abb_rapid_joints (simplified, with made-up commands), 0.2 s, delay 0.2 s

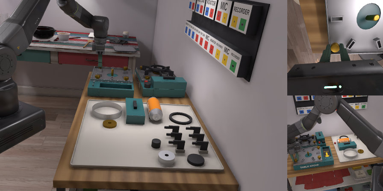R joints -6 59 56 -1 65 63, 716 4 83, 1 -1 -100, -83 -55 0, 24. Torso joints 439. Base. Camera -517 -817 532, 85 37 -39, 43 -90 10
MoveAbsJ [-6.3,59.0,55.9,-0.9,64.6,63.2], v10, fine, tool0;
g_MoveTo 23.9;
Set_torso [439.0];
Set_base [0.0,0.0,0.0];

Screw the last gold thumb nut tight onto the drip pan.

MoveAbsJ [-6.3,59.4,55.1,-1.0,65.8,113.7], v20, fine, tool0;
g_MoveTo 0.0;
